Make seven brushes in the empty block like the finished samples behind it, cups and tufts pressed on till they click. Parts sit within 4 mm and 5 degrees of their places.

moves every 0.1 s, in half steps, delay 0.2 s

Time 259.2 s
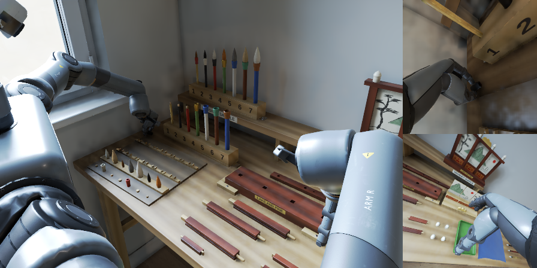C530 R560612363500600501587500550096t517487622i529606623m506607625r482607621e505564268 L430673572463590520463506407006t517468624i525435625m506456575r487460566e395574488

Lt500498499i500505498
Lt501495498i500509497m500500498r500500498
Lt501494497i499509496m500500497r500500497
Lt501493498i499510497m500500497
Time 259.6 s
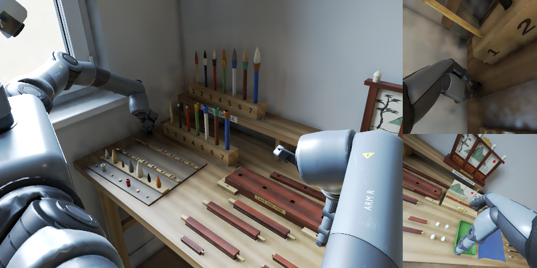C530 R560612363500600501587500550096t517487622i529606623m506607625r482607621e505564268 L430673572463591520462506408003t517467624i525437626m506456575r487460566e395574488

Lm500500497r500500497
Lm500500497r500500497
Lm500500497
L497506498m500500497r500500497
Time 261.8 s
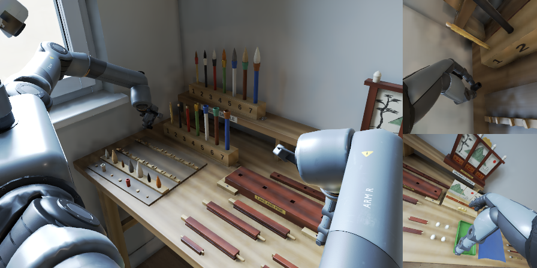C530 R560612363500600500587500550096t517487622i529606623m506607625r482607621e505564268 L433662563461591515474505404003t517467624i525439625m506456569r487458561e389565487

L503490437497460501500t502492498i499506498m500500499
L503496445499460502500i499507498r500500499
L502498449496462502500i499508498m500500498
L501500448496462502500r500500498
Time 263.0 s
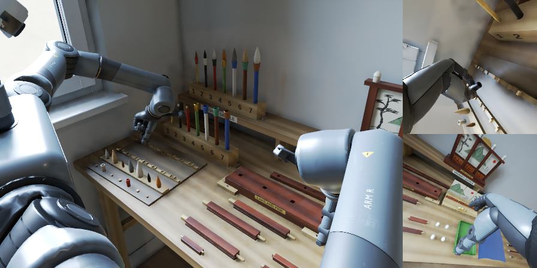C530 R560612363500600500587500550096t517487622i529606623m506607625r482607621e505565268 L434658526463591480556505417003t517467624i525439625m506455566r487458558e396565488

L500502478500462500500i499507498
L500502488499462502500t501495499i499505499m500501501r500501501
L502502497497462501500m500501502
L502502501498462499500r500501502
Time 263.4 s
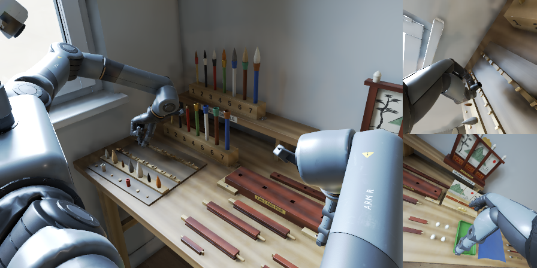C530 R560612363500600501587500550096t517487622i529606623m506607625r482607621e505565268 L434658520470591471577505436003t517467624i525439626m506455566r487458559e399568488

L502504501498464499500m500500502
L500504500498464499500
L500502500498462499500
L500502500499462502500
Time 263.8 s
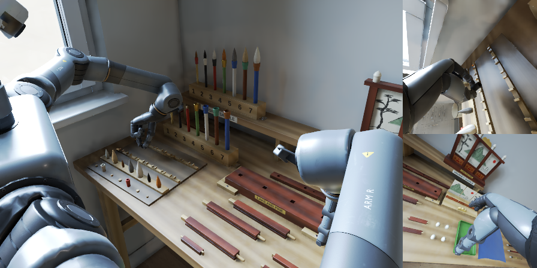C530 R560612363500600501587500550096t517487622i529606623m506607625r482607621e505565268 L435659519479591463592504460003t517467624i525439626m506456568r487459560e402571488

L503502499499462502500
L503502499498462499500
L500502500498464499500
L500502500498464499500
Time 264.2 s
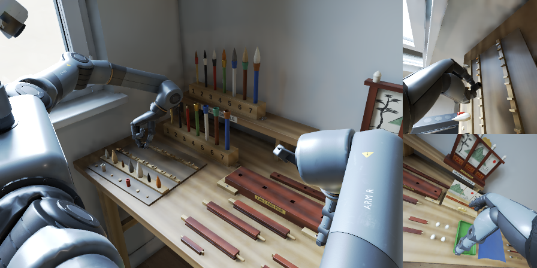C530 R560612363500600501587500550096t517487622i529606623m506607625r482607621e505565268 L436659519491591459599505488003t517467624i525439626m506456568r487459560e404575488

L500504500500462500500
L500504500500462500500
L501502498498462499500
L501502498498462499500
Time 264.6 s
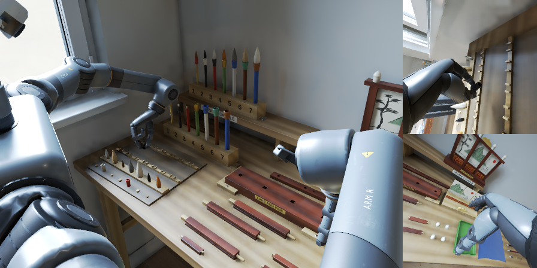C530 R560612363500600501587500550096t517487622i529606623m506607625r482607621e505565268 L437660519502591458599505516003t517467624i525439626m506456568r487459560e405579488

L499502497500464500500
L499502497500464500500
L501500498498462499500
L501502498498462499500
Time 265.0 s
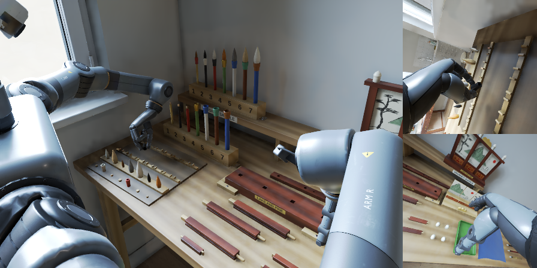C530 R560612363500600501587500550096t517487622i529606623m506607625r482607621e505565268 L437660518514591460590505543003t517467624i525439626m506456568r487459560e403581487

L501504498498462499500
L503508499498462499500
L507514504498466499500
L510526511500478500500
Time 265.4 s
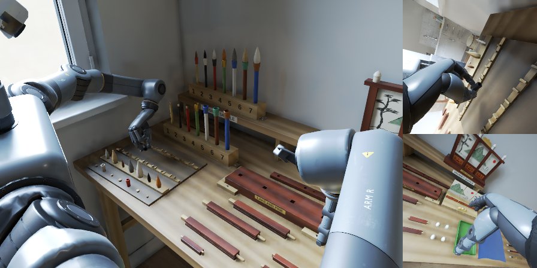C530 R560612363500600501587500550096t517487622i529606623m506607625r482607621e505565268 L438661518525591466575505566003t517467624i525439626m506456568r487459560e400583487

L515536514500490500500
L511526512
L505510503
hold
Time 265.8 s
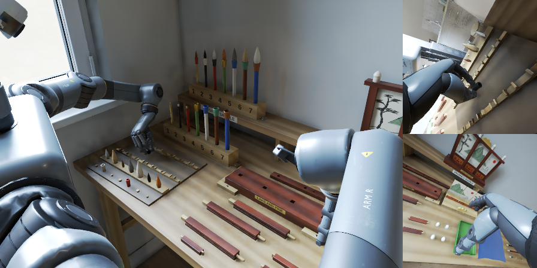C530 R560612363500600500587500550096t517487622i529606623m506607625r482607621e505565268 L441667521528590468567505574003t517467624i525439626m506456568r487459560e405590486

hold
hold
hold
hold
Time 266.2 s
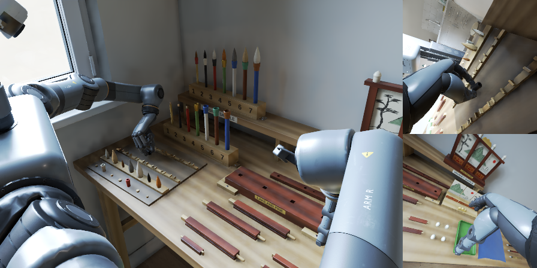C530 R560612363500600501587500550096t517487622i529606623m506607625r482607621e505565268 L441667521528591468567505574003t517467624i525439626m506456568r487459560e405590486

L500504500
L497508501
L498510499
L500510500
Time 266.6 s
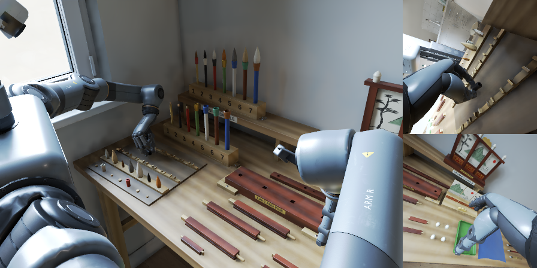C530 R560612363500600501587500550096t517487622i529606623m506607625r482607621e505565268 L441668521528591468567505574003t517467624i525439626m506456568r487459560e406591485

L500506500
hold
L500500500
hold
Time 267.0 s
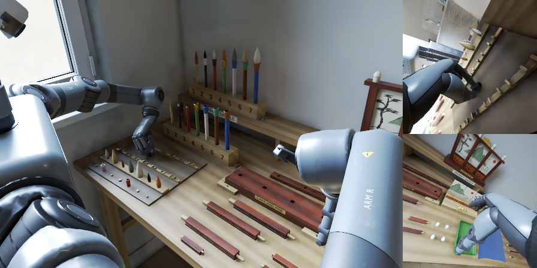C530 R560612363500600500587500550096t517487622i529606623m506607625r482607621e505565268 L441670521528591468567505574003t517467624i525439626m506456568r487459560e407592485

hold
hold
L500502500
hold
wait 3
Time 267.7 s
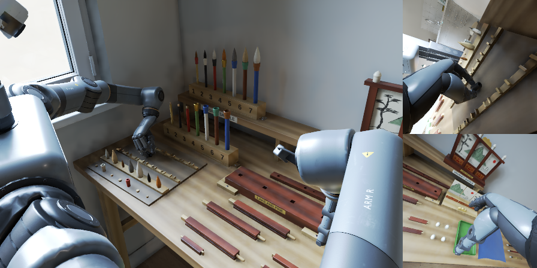C530 R560612363500600500587500550096t517487622i529606623m506607625r482607621e505565268 L441670521528591468567505574003t517467624i525439626m506456568r487459560e407592485

L500502500
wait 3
Lt501497499i500503499
Lt500499500i500501500
Lt500501500i500499500
Lt500502500i500498500
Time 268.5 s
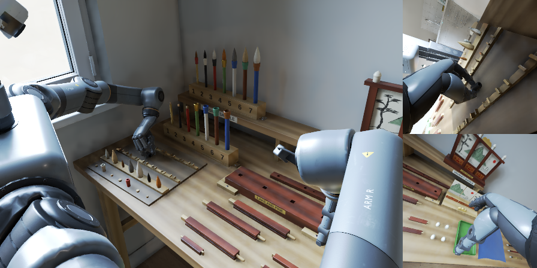C530 R560612363500600500587500550096t517487622i529606623m506607625r482607621e505565268 L441670521528591468567505574003t517467624i525438626m506456568r487459560e407592485

Lt500502500i500498500
Lt500503500i500497500
Lt500505500i500496500m500500502r500501502
Li500497499m500500504r500501504
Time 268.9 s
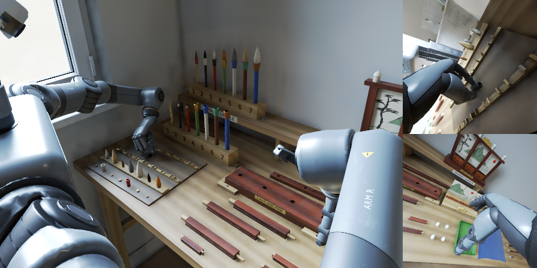C530 R560612363500600500587500550096t517487622i529606623m506607625r482607621e505565268 L441670521528591468567505574007t517469624i525436626m506456568r487459560e407592485

Li500499499m500500505r500501505
Lm500500504
Lr500500502
hold
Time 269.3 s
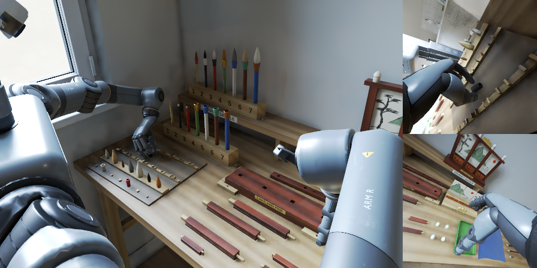C530 R560612363500600500587500550096t517487622i529606623m506607625r482607621e505565268 L441670521528591468567505574012t516474624i525433625m506456573r487460565e407592485

Lm500500501r500500501
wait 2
L497476501
L496452502
L494442506
L497450505
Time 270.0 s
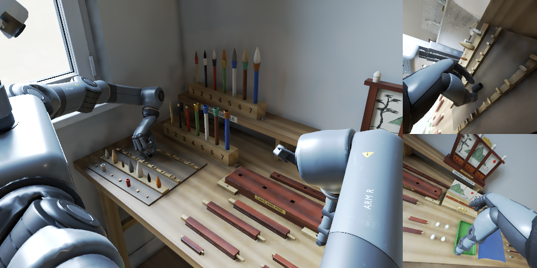C530 R560612363500600500587500550096t517487622i529606623m506607625r482607621e505565268 L440667521528591468567505574012t516474624i525434625m506456575r487460567e404589486

L499470502
hold
hold
hold
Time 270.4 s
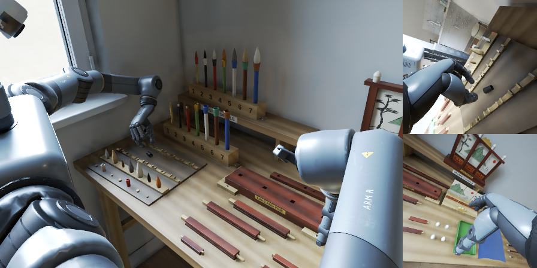C530 R560612363500600501587500550096t517487622i529606623m506607625r482607621e505565268 L440659522528591469567505574012t516474624i525434625m506456575r487460567e401584487

hold
L500500500
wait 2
L498500499500508500500
L497502498498518499500
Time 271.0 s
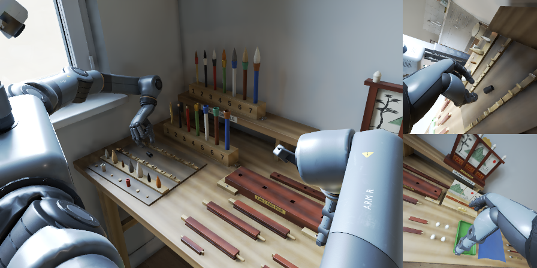C530 R560612363500600501587500550096t517487622i529606623m506607625r482607621e505565268 L440659522528591468567505574012t516474624i525434625m506456575r487460567e402585487

L496504495498528499500
L496504492498536499500
L496502492497538501500
L494502494497538501500
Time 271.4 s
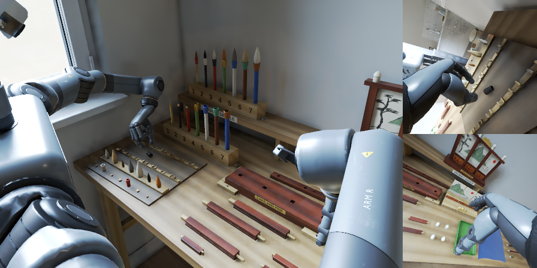C530 R560612363500600500587500550096t517487622i529606623m506607625r482607621e505565268 L439659521523590463578505563012t516474624i525434625m506456575r487460567e404584487

L494504494497538501500
L494504491496538499500
L494504491497538498500
L494502491498538499500
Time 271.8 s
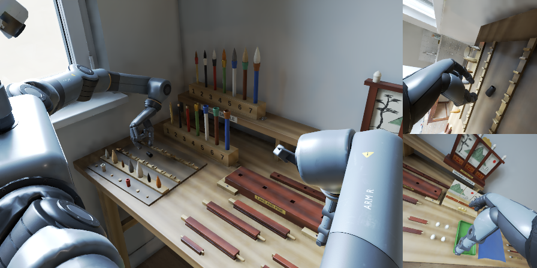C530 R560612363500600500587500550096t517487622i529606623m506607625r482607621e505565268 L437660519512589455592507538012t516474624i525434625m506456575r487460567e407583487

L496502492497538501500
L496502492497536501500
L497504491497536501500
L496502492498538499500e496480502
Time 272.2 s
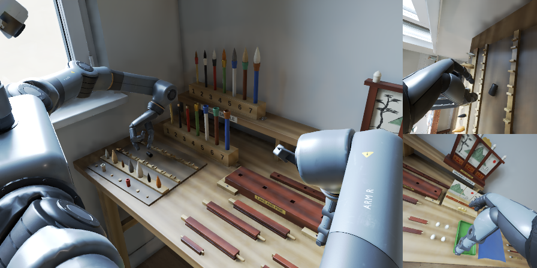C530 R560612363500600500587500550096t517487622i529606623m506607625r482607621e505565268 L436660517499587451599507510012t516474624i525434625m506456575r487460567e406580487

L500502493497538501500e504480501
L504500493496538502500
L509502494496538502500
L511502498499538502500
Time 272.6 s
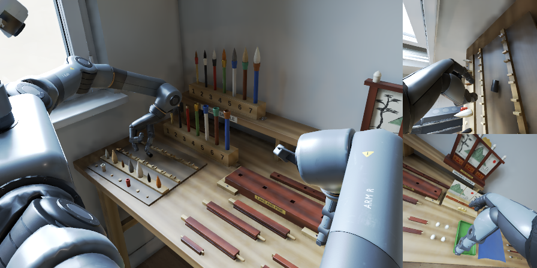C530 R560612363500600501587500550096t517487622i529606623m506607625r482607621e505564268 L435661516485586450598507482012t516474624i525434625m506456575r487460567e407576488

L511500498499538504500
L512500496499538504500
L512500496498536503500
L512500496498536503500
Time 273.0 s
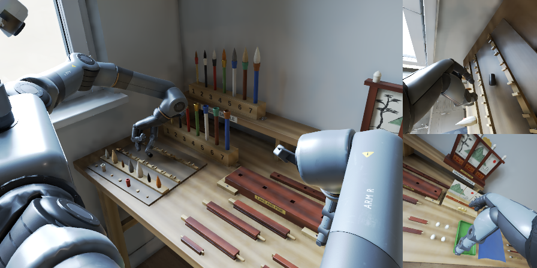C530 R560612363500600500587500550096t517487622i529606623m506607625r482607621e505564268 L436661516469584455589508455012t516474624i525434625m506456575r487460567e409574488

L511500495498538503500
L511500495498538503500
L512500496499538502500
L511500495501538503500
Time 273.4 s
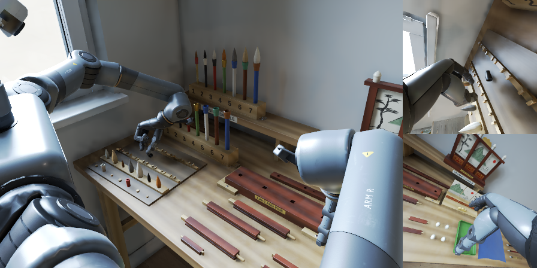C530 R560612363500600500587500550096t517487622i529606623m506607625r482607621e505564268 L438661515456582464572509431012t516474624i525434625m506456575r487460567e410572488

L511500495499536504500
L511500495498536503500
L511500495498538503500
L509500494498538503500
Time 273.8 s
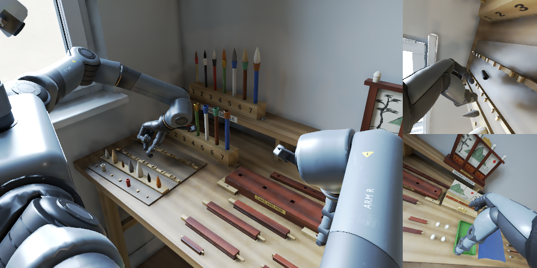C530 R560612363500600500587500550096t517487622i529606623m506607625r482607621e505564268 L441661515445580476550509414012t516474624i525434625m506456575r487460567e410570488

L509500494498538503500
L508500496498538503500
L507500497501536503500
L504502498501536503500
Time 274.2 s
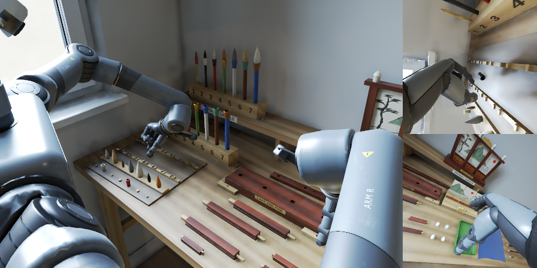C530 R560612363500600500587500550096t517487622i529606623m506607625r482607621e505564268 L442661514438578491523508403012t516474624i525434625m506456575r487460567e408568488

L500502500501538503500
L499502502502538504500
L498502503504538505500
L498502503502536504500
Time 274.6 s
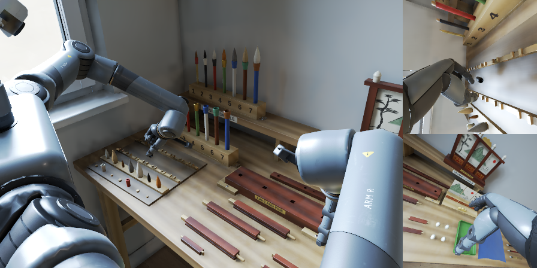C530 R560612363500600500587500550096t517487622i529606623m506607625r482607621e505564268 L443661515437577509495508400012t516474624i525434625m506456575r487460567e405565488

L495502504503536502500
L495502504503538502500
L495502504502538504500
L493502503502538504500
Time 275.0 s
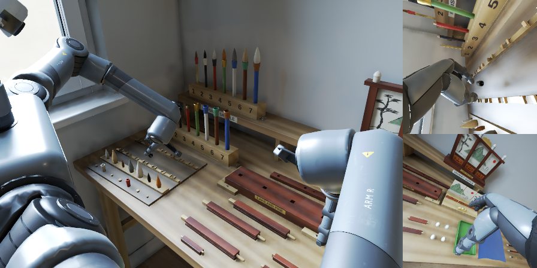C530 R560612363500600500587500550096t517487622i529606623m506607625r482607621e505564268 L443662516440575528467509406012t516474624i525434625m506456575r487460567e400563488

L493502503503538502500
L495504504503536502500
L495504504502536504500
L494502506502536504500e471484493
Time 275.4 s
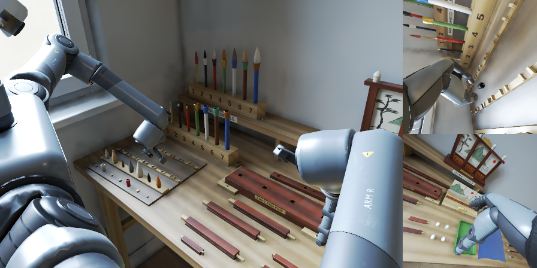C530 R560612363500600501587500550096t517487622i529606623m506607625r482607621e505564268 L442662518448573545442509419012t516474624i525434625m506456575r487460567e393560487

L495500504503530502500e487478494
L496500502502520501500e501478496
L499500502500510500500
hold
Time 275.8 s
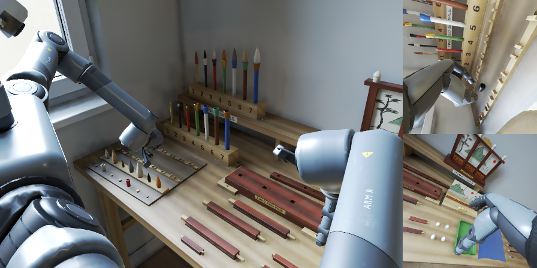C530 R560612363500600500587500550096t517487622i529606623m506607625r482607621e505564268 L441662519459571558424508436012t516474624i525434625m506456575r487460567e390556486

hold
hold
hold
hold
L500514507
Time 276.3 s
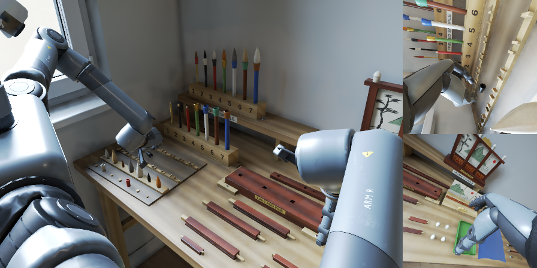C530 R560612363500600500587500550096t517487622i529606623m506607625r482607621e505564268 L441662519461571559422508438012t516474624i525434625m506456575r487460567e390556486

L501526517500498500500
L500532519500496500500e532512506
L502530516e537510505
L500524507e531508504
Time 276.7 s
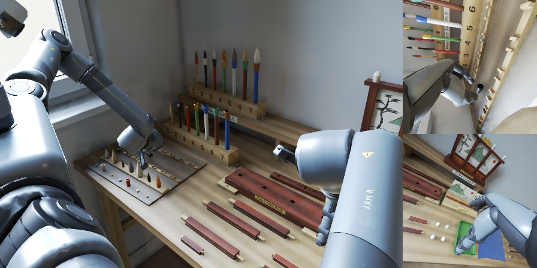C530 R560612363500600501587500550096t517487622i529606623m506607625r482607621e505564268 L441667522460571558423508436012t516474624i525434625m506456575r487460567e394558487

L502514501
L500506500
hold
hold
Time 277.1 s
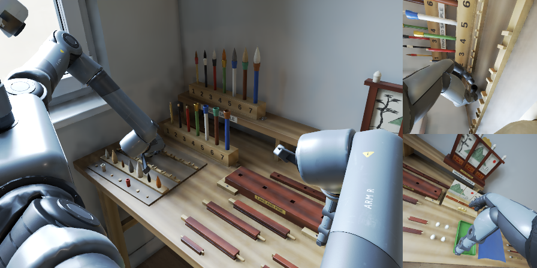C530 R560612363500600501587500550096t517487622i529606623m506607625r482607621e505564268 L442670523460571558423509436012t516474624i525434625m506456575r487460567e398559487

hold
Lt500493499i499505500
hold
Lt500494500i499505500
Lt500496500i499506500
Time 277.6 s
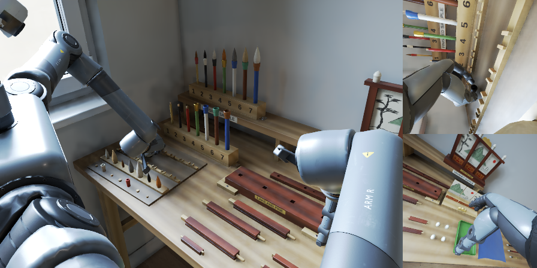C530 R560612363500600501587500550096t517487622i529606623m506607625r482607621e505564268 L442670523460571558423509436007t516469623i525436625m506456575r487460567e398559487

Lt500496500i499506500
Lt501498499i500504498
Lt501495498i499507497m500500498r500500498
Lt502492497i500508496m500500497r500500497
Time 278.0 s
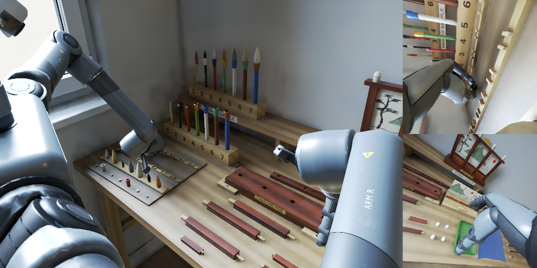C530 R560612363500600501587500550096t517487622i529606623m506607625r482607621e505564268 L442670523460571558423509436003t516467624i525439626m506456575r487460567e398559487

Lt501495499i499505499m500500497
Lt501494499i499506499m500500497r500500497
Lt501495499i499505499m500500497r500500497
Lt502494498m500500497r500500497
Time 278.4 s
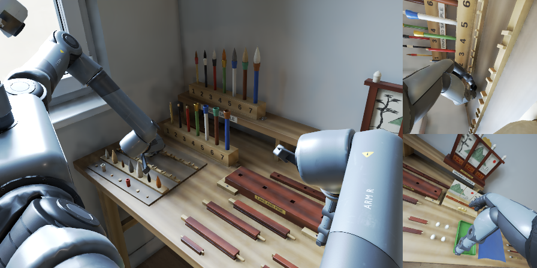C530 R560612363500600501587500550096t517487622i529606623m506607625r482607621e505564268 L442670523460571558423509436003t516467623i525440625m506456571r487460563e398559487

Lt502493498i500506498m500500497r500500497
L500488500t502492498i499507498m500500497
L500462500498500499500m500500497r500499498
L500450500491498492500t502495499i500505498m500500497
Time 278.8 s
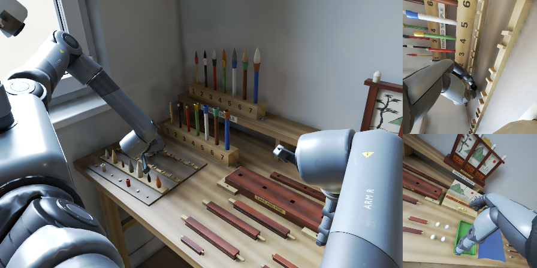C530 R560612363500600500587500550096t517487622i529606623m506607625r482607621e505564268 L442670523460571558423508436003t516467623i525440625m506456568r487460560e398559487

L499462497482496481500t502497499i500504498m500500499r500498499
L501476498476496475500m500500501r500499501e428488482
L501486503475496472500t501496499i500503499m500500503r500500502
L499492502474494471500
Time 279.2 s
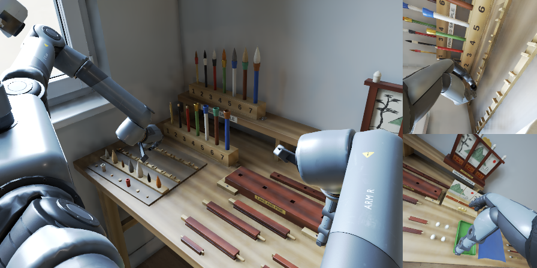C530 R560612363500600501587500550096t517487622i529606623m506607625r482607621e505564268 L442662522467581548426510433003t517468623i525439625m506456566r487458559e384554484

L502492501474494471500
L502490501474496471500
L499490502474496471500
L497492501473494472500
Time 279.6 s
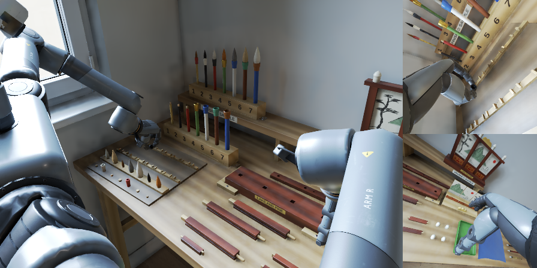C530 R560612363500600500587500550096t517487622i529606623m506607625r482607621e505565268 L443661522484594530431511428003t516467623i525439625m506456568r487459560e373552480

L499494502473494472500
L499496502475496472500
L499496502475496472500
L499494502474496474500
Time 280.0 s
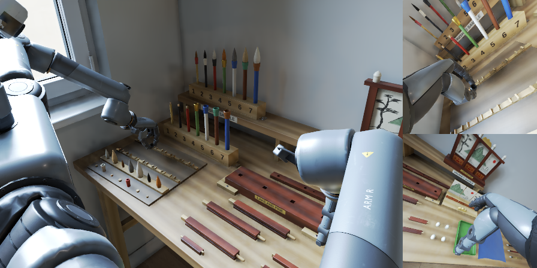C530 R560612363500600501587500550096t517487622i529606623m506607625r482607621e505565268 L443660521504599510437510423003t516467623i525439625m506456568r487459560e367552476

L499494502478496476500
L498496503484496480500t501495499i500505499
L498498506493496488500t501494499i500506499
L501498503t501496499i500504499m500500499
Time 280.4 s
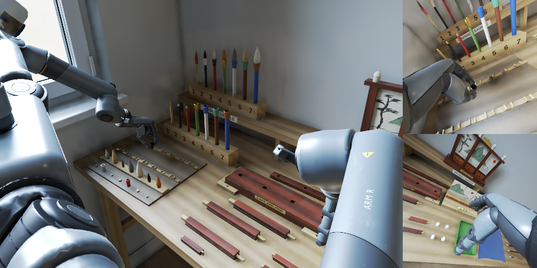C530 R560612363500600501587500550096t517487622i529606623m506607625r482607621e505565268 L443660521520598495441508420003t516467623i525439625m506456568r487459560e365552475

hold
Lm500500501
Lm500500501e505496503
hold
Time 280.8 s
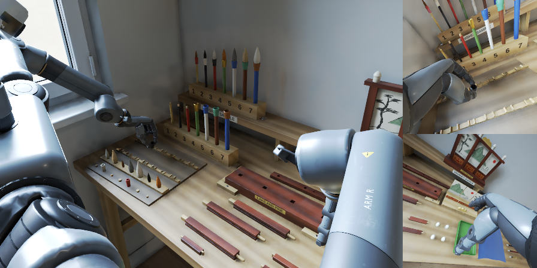C530 R560612363500600501587500550096t517487622i529606623m506607625r482607621e505565268 L443659521522597494442508419003t516467623i525439625m506456568r487459560e365552475

hold
hold
Le499502497
Le501500498
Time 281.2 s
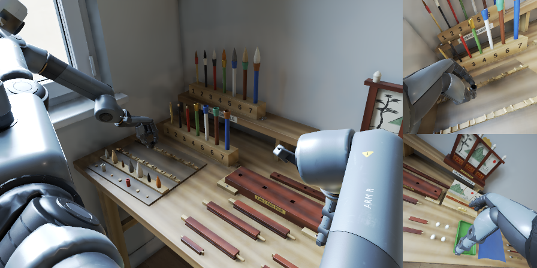C530 R560612363500600501587500550096t517487622i529606623m506607625r482607621e505564268 L443659521522597494442508419003t516467623i525439625m506456568r487459560e365551476

Le503498499
L501500498e503498499
Le503500499
Le503498499
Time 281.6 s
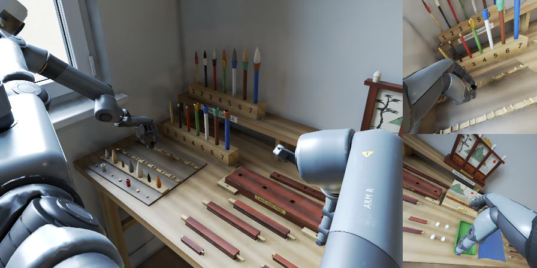C530 R560612363500600501587500550096t517487622i529606623m506607625r482607621e505564268 L443659521522597494442509419003t516467623i525439625m506456568r487459560e365551476

Le503498499
L500500500500502500500e503498499
Le504498501
L500500500e504496501
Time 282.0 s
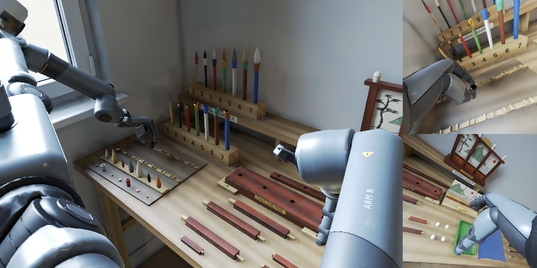C530 R560612363500600501587500550096t517487622i529606623m506607625r482607621e505564268 L443660521522597494441508419003t516467623i525439625m506456568r487459560e366551476

Le503498499
L501500498e516488501
Le516486501
L501502496497500501500
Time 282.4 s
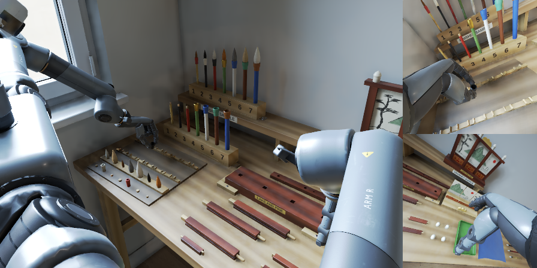C530 R560612363500600500587500550096t517487622i529606623m506607625r482607621e505564268 L443659521522597494441509419003t516467623i525439625m506456568r487459560e367550476

Le518488502
L503500495
L504500498497500498500e514488504
L502496501487498487500e517490504
